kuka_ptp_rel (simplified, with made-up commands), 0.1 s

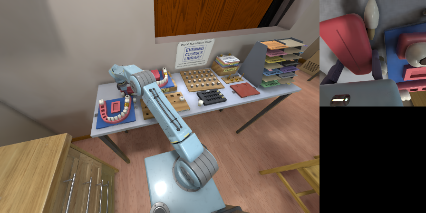R joints -22 61 7 53 -35 81 -83, 682 269 936, 0 -9 -100, -100 0 0, 66. Torso joints 552. Base. Head -14 51. Camera 14 166 1534, 61 -16 -78, -25 -97 0

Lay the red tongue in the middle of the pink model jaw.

PTP_REL {A1 -0.02, A2 -0.89, A3 -0.06, A4 -0.05, A5 -0.23, A6 1.12, A7 -0.58}
GRIP(57.3)
